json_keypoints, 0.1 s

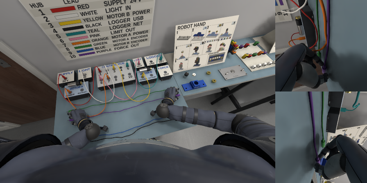R 417 -249 13, 20 -79 -58, 97 22 3, 4, tips 15 33 123, 16 61 124, 7 43 73, -10 40 65, -21 40 59. L 263 373 13, -12 81 -57, -99 -16 -3, 10, tips 15 -29 124, 15 -64 125, 6 -43 74, -10 -40 66, -22 -39 60. Base. Head 0 63. Camera 113 0 667, 45 0 -89, 0 -100 0
{"right": {"points": [392.6, -154.3, 82.5, 404.7, -252.2, 13.1, 428.6, -246.7, 13.9], "thumb": [15.3, 32.7, 123.3], "index": [15.6, 60.8, 124.4], "middle": [6.5, 43.4, 73.4], "ring": [-9.6, 40.1, 65.5], "little": [-21.3, 39.6, 58.8]}, "left": {"points": [277.0, 275.3, 81.5, 247.8, 370.3, 12.7, 277.4, 375.3, 13.5], "thumb": [15.2, -29.0, 124.1], "index": [15.4, -64.4, 125.3], "middle": [6.2, -43.4, 74.4], "ring": [-9.7, -40.4, 66.4], "little": [-21.6, -39.1, 60.2]}, "base": [0.0, 0.0, 0.000], "head": [0.000, 1.101]}

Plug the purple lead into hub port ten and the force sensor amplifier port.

{"right": {"points": [393.1, -153.4, 78.6, 402.7, -251.9, 9.1, 431.7, -245.3, 10.0], "thumb": [15.0, 28.5, 124.2], "index": [15.1, 64.6, 125.4], "middle": [6.3, 44.0, 74.2], "ring": [-10.6, 40.0, 65.7], "little": [-21.2, 38.6, 59.2]}, "left": {"points": [277.1, 275.5, 78.8, 248.0, 370.2, 9.5, 277.4, 375.1, 10.3], "thumb": [15.1, -29.2, 123.9], "index": [15.3, -64.3, 125.9], "little": [-21.3, -38.7, 59.8]}}
